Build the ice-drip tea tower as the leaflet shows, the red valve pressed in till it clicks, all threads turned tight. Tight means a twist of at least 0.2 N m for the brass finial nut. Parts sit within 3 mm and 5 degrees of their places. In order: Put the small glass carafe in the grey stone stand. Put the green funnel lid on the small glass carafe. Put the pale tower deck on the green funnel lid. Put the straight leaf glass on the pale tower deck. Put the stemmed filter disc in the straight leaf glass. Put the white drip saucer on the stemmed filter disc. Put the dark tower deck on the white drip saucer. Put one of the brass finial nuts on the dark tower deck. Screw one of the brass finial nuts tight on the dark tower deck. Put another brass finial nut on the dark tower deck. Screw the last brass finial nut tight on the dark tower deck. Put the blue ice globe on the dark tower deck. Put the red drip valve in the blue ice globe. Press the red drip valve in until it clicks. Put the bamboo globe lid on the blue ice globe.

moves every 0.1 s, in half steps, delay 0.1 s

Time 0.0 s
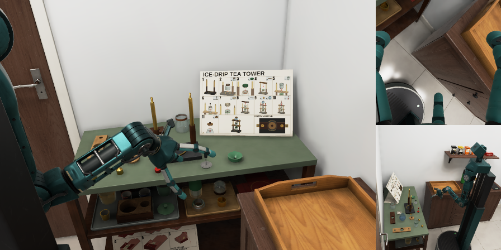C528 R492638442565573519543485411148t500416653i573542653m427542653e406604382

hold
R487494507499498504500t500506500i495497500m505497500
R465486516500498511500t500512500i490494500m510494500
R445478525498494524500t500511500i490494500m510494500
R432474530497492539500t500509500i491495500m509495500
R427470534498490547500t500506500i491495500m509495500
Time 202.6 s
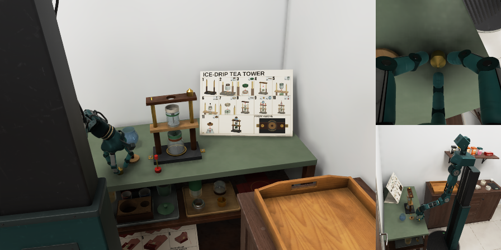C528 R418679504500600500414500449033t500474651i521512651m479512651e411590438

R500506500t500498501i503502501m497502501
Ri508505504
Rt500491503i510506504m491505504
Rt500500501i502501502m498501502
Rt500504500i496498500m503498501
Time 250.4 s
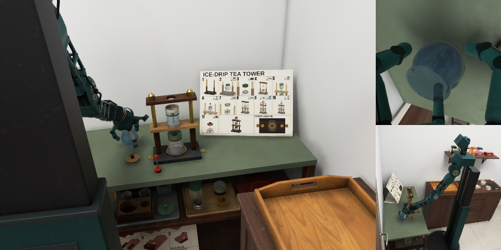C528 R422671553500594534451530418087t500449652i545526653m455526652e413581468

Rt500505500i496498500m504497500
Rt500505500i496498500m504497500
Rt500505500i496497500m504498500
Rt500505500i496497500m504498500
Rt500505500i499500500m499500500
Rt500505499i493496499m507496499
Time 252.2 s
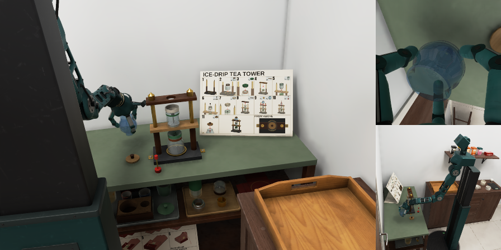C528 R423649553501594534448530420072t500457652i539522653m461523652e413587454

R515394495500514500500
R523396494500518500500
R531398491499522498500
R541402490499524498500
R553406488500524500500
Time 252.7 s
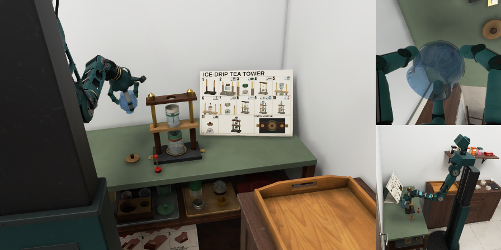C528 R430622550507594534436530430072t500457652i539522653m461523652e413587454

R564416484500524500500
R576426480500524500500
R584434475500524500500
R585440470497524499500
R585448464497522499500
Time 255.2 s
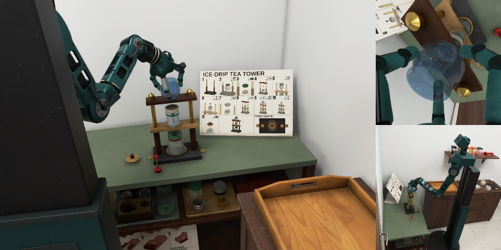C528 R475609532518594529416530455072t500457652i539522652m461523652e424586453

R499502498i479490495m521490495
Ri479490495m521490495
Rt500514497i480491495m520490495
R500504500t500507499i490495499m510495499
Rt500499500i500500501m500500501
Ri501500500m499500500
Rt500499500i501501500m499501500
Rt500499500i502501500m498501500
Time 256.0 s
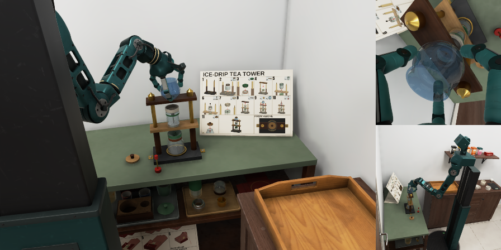C528 R475610532518594529416530455076t500455652i540523653m459524653e424586453

Rt500497500i503502500m497502500
Rt500497500
Rt500497500m499500500
Rt500498500
hold
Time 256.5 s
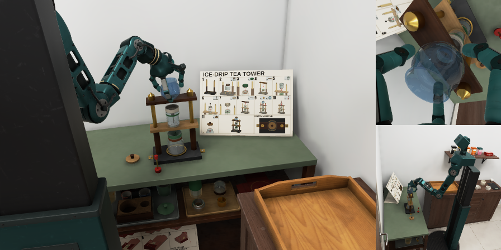C528 R475610532518594528416530455083t500451652i543525653m457525653e424586453

hold
R500498500
R500486500
R500468500
R500448500
R500434500
R500432500
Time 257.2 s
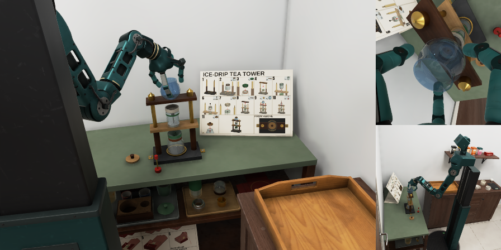C528 R475602532518594529416530455083t500451652i543525653m457525653e426585457

R500442500
R500464500
R500484500
hold
hold
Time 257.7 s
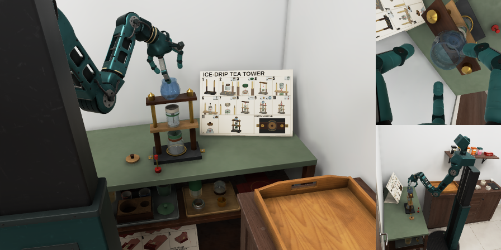C528 R475591532518594529416530455083t500451652i543525653m457525653e428583461

R499502496t500501500
R496512476498498501500t500506500i495497500m505497500
R492524452496498501500t500512500i490494500m510494500
R486538431494496502500t500512500i490494500m510494500
R482550419494496500500t500512500i489494500m511494500
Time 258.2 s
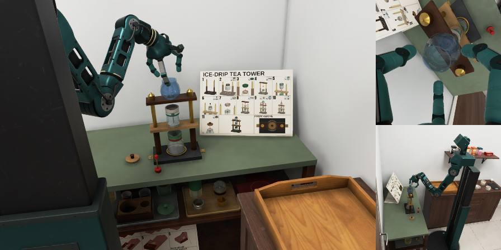C528 R473595525517595527416528454069t500459652i537522653m463522653e425586453

R474564426496494499500t500512500i489494500m511494500
R466576440496492499500t500512500i489493500m511494500
R458584453496492499500t500502500i496498499m503498499
R454588465494492502500t500507497i490494496m510494496
R460594476491494505500t500502500i497498500m504498500
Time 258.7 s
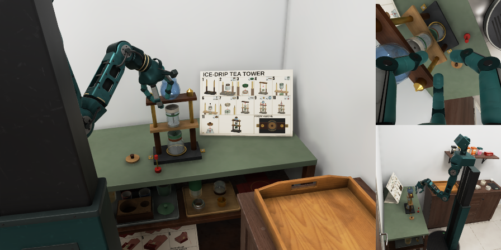C528 R464614508515596524419526447040t500473652i524514652m475514652e413590430

R469598483486494509500t500506499i493496498m507496498
R478602491477492514500t500509498i489494496m510494496
R485604495470494517500t500499500i499500500m500500501
R493598498474496516500t500497501i504502502m496502502
R496592499484498510500
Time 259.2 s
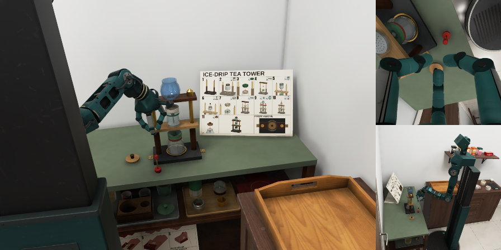C528 R457645504502600503421503439025t500478651i517510651m482510651e414590432

R497574499493498505500
R497550499t500499501
R499524498
hold
R500502500
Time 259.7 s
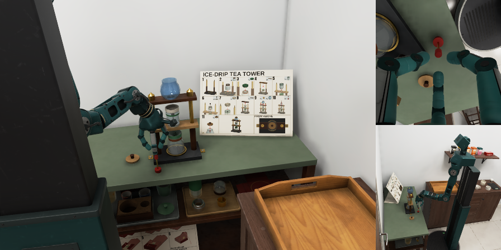C528 R457656504500600500421500438032t500476653i521512652m479512652e415590434

hold
R500502500t500503500i498499501m501499501
R500518500t500503499i498499499m502499499
R500536500t500508497i491495496m509495496
R501538502501500497500t500501500i498499500m501499500
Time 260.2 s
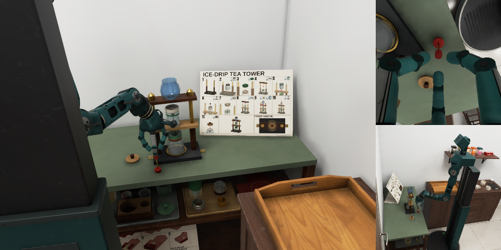C528 R457659504500600500421500438028t500478652i519511652m481511652e415590435

R501530502t500505499i493496498m506496498
R500518500t500497501i503502502m497502502
Rt500498501
hold
hold
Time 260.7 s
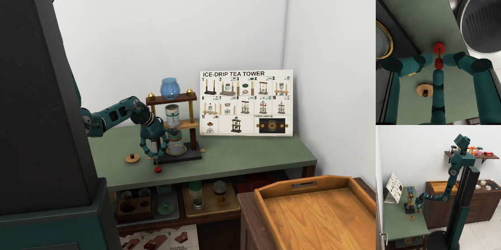C528 R457665504501600500421501438024t500479652i517510652m482510652e416590435

Rt500502500i498499500m501499500
Rt500505500i496498500m503498500
Rt500505500
Rt500505500i496498500m503498500
Rt500505500i496498500m503498500
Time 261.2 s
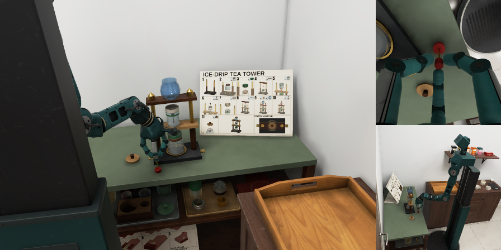C528 R457665504501600500421501438016t500485652i514508652m485509652e416590435

Rt500505500i496498500m503498500
Rt500505500i496498500m503498500
Rt500501500i499500500m504498500
Rt500504498i495497497m504498498
Rt500509495i488493493m511494494
Rt500514492i483490489m515491490
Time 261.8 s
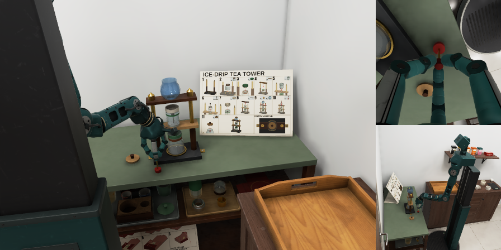C528 R457665504501600500421501438011t500488653i512507652m487507652e416590435

Rt500510494i487492492m512493492
Rm512493493
Ri488493493
hold
hold
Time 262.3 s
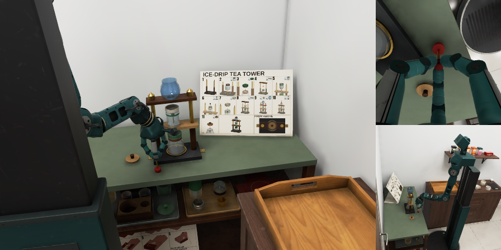C528 R457665504501600500421501438009t500489652i511506652m488507651e416590435

R500482500
R501460502
R499432503
R498410501
R501396502t500510495i487492492
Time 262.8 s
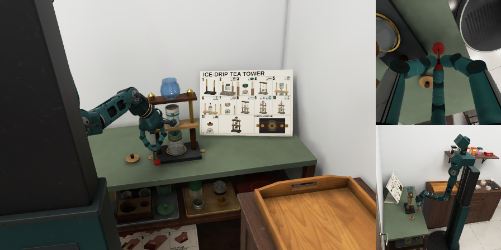C528 R457651504501600501421501438009t500489652i511506652m488507651e415590433

R502390506t500512494i485491490m514492491
R503390509498502501500t500513493i483490489m516491490
R502390512t500514493m517490489
R503390516
R505390521
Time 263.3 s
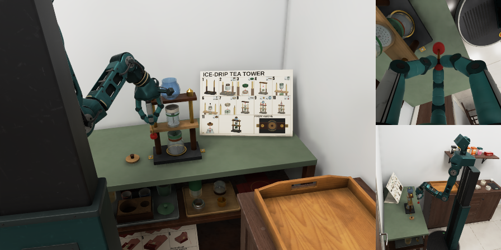C528 R457621507501600501421501439008t500489652i510506652m488507651e418589440

R507392527
R507394533
R510400545
R512402553
R516404552500502500500t500511494i485491491m514492491
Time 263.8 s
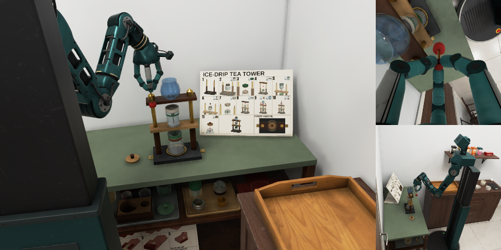C528 R460590518501600500421501439008t500489652i510506652m488507651e427582463

R520406550t500509495i488493493m511493493
R537416551
R555436549
R556478540
R547518532
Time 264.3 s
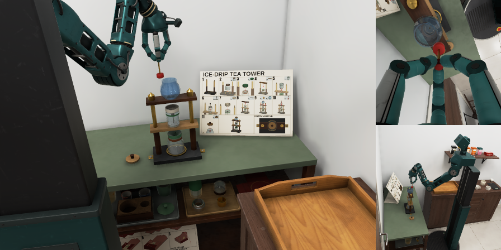C528 R471575530501600500420501439009t500489652i511506652m488507651e438568481

R526552519t500511495i486492492m514492493
R506568506t500512494i484491491m515491491
R497566499t500514493i483490489m517490490
R499552498m517490489
R499530498
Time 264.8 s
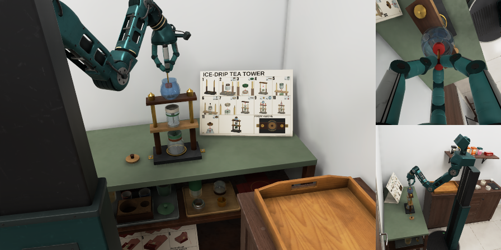C528 R474590532501600500420501439008t500489652i510506652m488507651e436573475

hold
hold
hold
R503512503
R508526504
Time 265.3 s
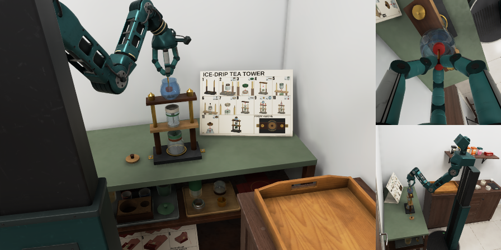C528 R474593532501600500420501439008t500489652i510506652m488507651e436574474

R507528502
R503522501
R500516500
R499512498
R500506500
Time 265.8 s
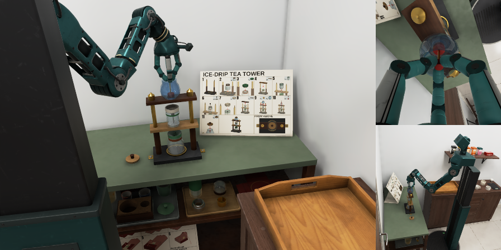C528 R475598533501600500420501439008t500489652i510506652m488507651e435575472

R500502500
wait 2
Rt500507497i491495495m509495495
R498498501t500500499i499500500m501500500
R498496501t500499500i501500500m499500500
R500494500t500499500i501501500m499501500
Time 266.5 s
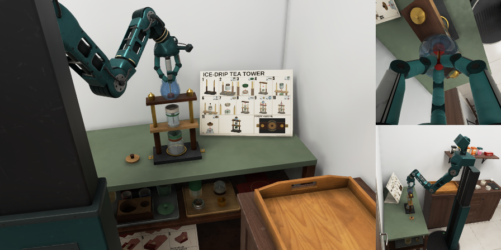C528 R475598533501600500420501439011t500487652i512507652m487508652e435575472

R500494500t500498500i502501500m498501500
R500494500i501501499
R500492500m499500499
R500492500t500498500i501500500m500500499
R500494500t500498500m501500500
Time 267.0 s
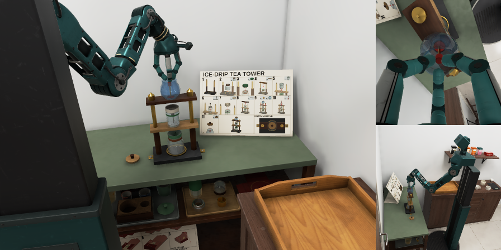C528 R475596533501600501420501439015t500485652i513508652m485509651e435575473

Ri501501501
Rt500499500m500500501
hold
R499500498501500502500t500502500i498499500m501499501
R497502499t500505500i496498500m504498500
R496504499
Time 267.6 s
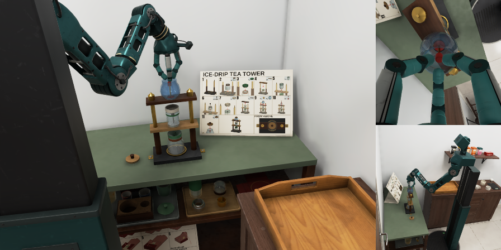C528 R475596532500600501420501439012t500487652i512507653m487507652e435575472

Rt500505500i496497500m505497500
Rt500505500i496497500m504498500
Rt500505500i496497500m504498500
R500502500t500505500i495497500m505497500
R500504500t500504500
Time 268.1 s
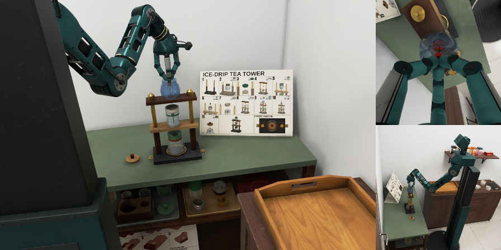C528 R475597533500600501420501439000t500492653i508504654m492505653e435575472

R500504500t500502499i497498499m502499499
R500508500t500506497i493496496m506497496
R500510500m506496496
R500512500
R500514500t500511494i486492491m513492492
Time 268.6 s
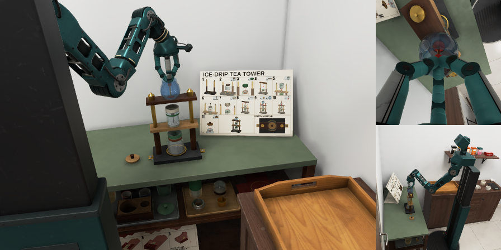C528 R475598533500600501420501439000t500493653i507504653m493504653e435576472

R498520501t500524485i471483476m529483477
R498526501t500535473i459477457m540477458
R500530500t500536471i458476454m541476455
R500534500
R501536502
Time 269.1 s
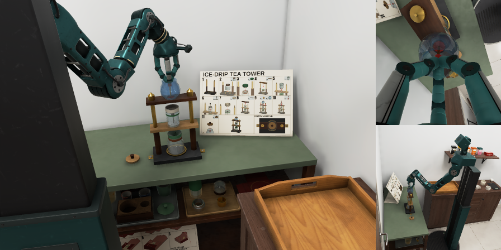C528 R474598532501600503420503439000t500494652i507504653m493504653e434576471

R501534502
R501526502
R501516502
R501508502
R501502502
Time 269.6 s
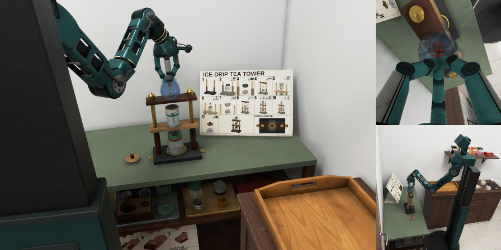C528 R474598532501600501420501439000t500494652i507504653m493504653e435576471

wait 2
Rt500535472
Rt500526480i467481468m533481469
Rt500507493i487493489m513493489
Rt500493500i504503499m496502499
Rt500490501i507504500m494504500
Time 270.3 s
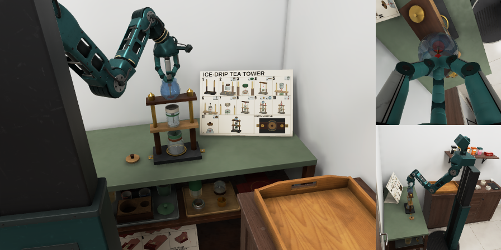C528 R474599532500600501420501439000t500494651i507504652m493504652e435576471

R500498500i507504501
Ri505503501
hold
Ri503502501m498501501
Rm498501501
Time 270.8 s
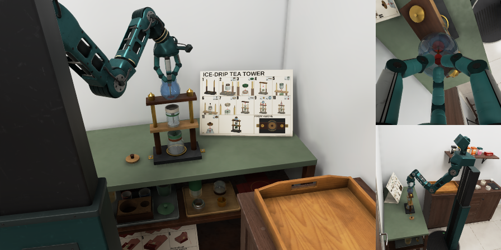C528 R475598532500600501420501439013t500484652i512507652m488507652e435576472

Ri503502501m497501501
R500498500
R500496500
R500488500i503502502
R500482500m499500500
R500482500i500500501m501500500
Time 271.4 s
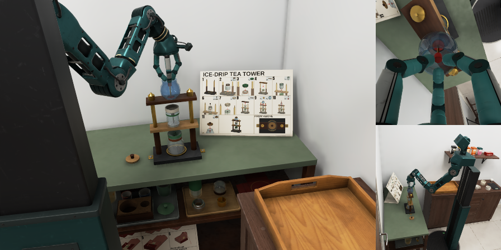C528 R475596533500600501420501439017t500484652i515509653m486508653e435575473

R500486500i498499499
hold
hold
hold
R473492497500502500500t500495500i505503500m495503500
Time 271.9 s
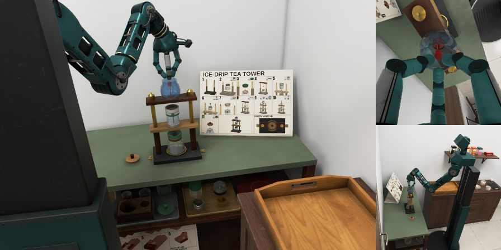C528 R475594533500600501420501439015t500484652i514508653m486508653e436574473

R445488494502502499500t500490500i508505500m492505500
R420504490513504493500
R407526484524506490500
R404542479531510491500
R407552477532510495500
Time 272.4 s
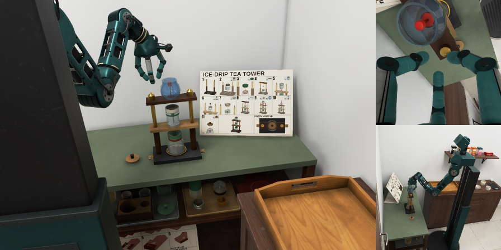C528 R454598530507598516418515445034t500475652i521512653m479512653e422584460

R411556480522510501500
R416560485508512506500
R432574492501512508500
R446590498494512508500
R464598500482512510500
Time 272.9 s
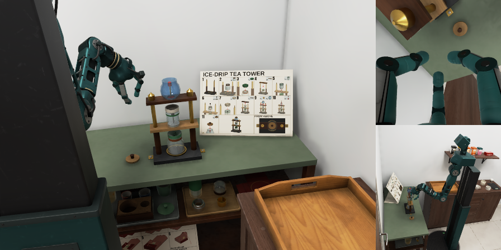C528 R433617527506597524412516456034t500474652i522513653m478513653e413589444

R475602500470510511500
R484604502467508509500
R488604502472508505500
R492604501484506503500
R494604500
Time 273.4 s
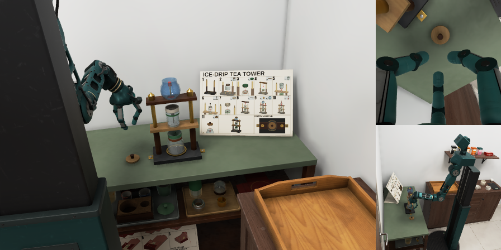C528 R429645526500600500408500461034t500474652i522513653m478513653e413587453

R497602497
R497594497
R498574501
R500552500
R500526500
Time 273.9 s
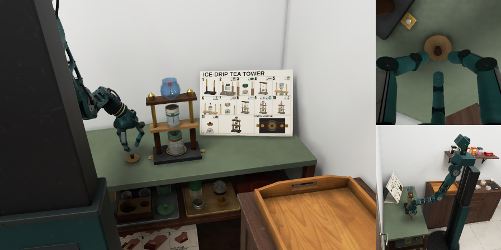C528 R428668526500600500408500461034t500474652i522513653m478513653e412585458

R500508500
hold
hold
R502520499t500503500i498499500m502499500
R502540499t500504499i495497498m506497498
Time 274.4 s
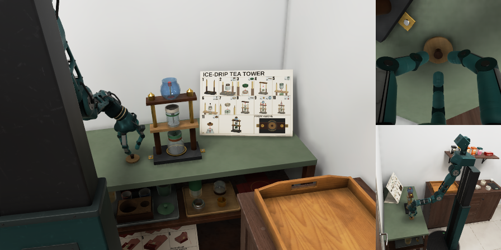C528 R428670526500600500408500461034t500475652i522512653m478512653e412585459

R500540500t500512495i484491492m516491492
R500530500t500502500i497498499m504498499
R500516500t500508497i490494495m510494495
Rt500495503i508505505m491505505
Rt500495502m491505504
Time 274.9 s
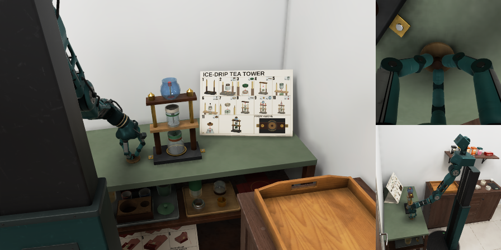C528 R428677526500600500408500461015t500482651i513507649m488507649e412583464

Ri509505504m489506504
R500500500500498500500t500501501i500500501m500500501
Rt500505500i495497500m505497500
hold
Rt500506499i495497499m506497499
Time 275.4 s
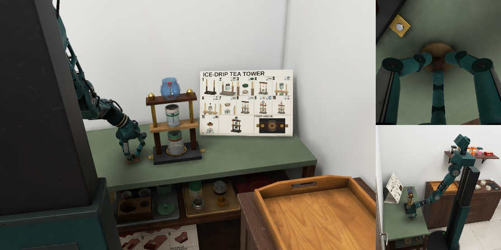C528 R428677526500600500408500460020t500482652i515509653m484509653e412583464

Rt500505500i495497499m506497499
Rt500505500i495497500m505497500
Rt500502500i498499500m502499500
Rt500502498i496498497m504498497
Rt500505497i492495495m508495495
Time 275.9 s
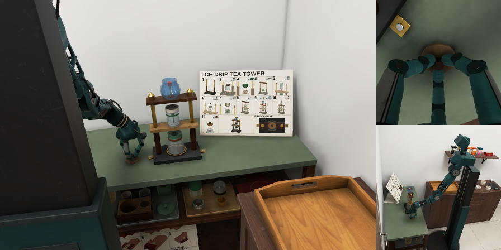C528 R428677526500600500408500460013t500485652i512507652m487507653e412583464

Rt500508495i489494493m511494493
Rt500508496
hold
Rt500507497
Ri491495495
hold
R500498500
R501484502
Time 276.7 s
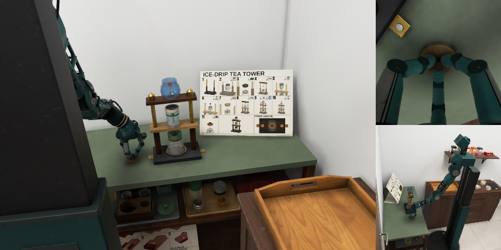C528 R428677526500600500408500460011t500486652i512507652m488507652e412583464

R500466500
R499440498
R502418499
R503404501
R504398501
